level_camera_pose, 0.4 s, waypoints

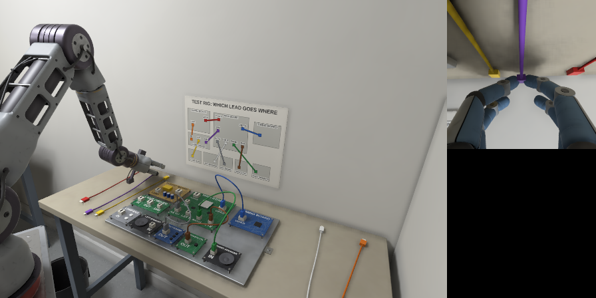R -289 489 1020, 37 58 73, -89 -1 46, 6, tips 18 -10 145, 18 11 146, -18 28 147, -18 -28 147. Base. Camera 531, 1 35 94, 100 -3 0
R428622505537558573411499546006t500500500i500500500m500500500r500500500 B500500500

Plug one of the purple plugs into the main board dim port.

R425587499515565575410477538000t500533478i500452461
